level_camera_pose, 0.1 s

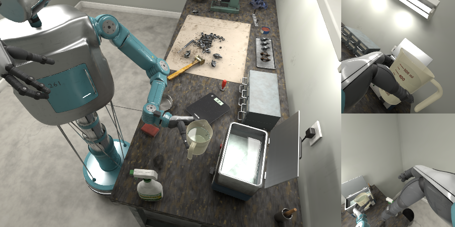R -314 379 405, 74 66 15, 22 -2 -98, 96, tips 15 -12 123, 21 106 124, 4 106 125. L 106 735 425, 52 19 -83, -85 0 -53, 82, tips 15 6 125, 21 -92 126, 4 -91 125. Camera 1006, 0 80 60, 100 0 0
R421595351574566515522498402096t500500500i500500500m500500500 L526684356552519417415500447082t500500500i500500500m500500500

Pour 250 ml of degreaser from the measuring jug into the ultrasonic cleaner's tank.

L538681352551519416415500448067t503470503i500515500m500515498
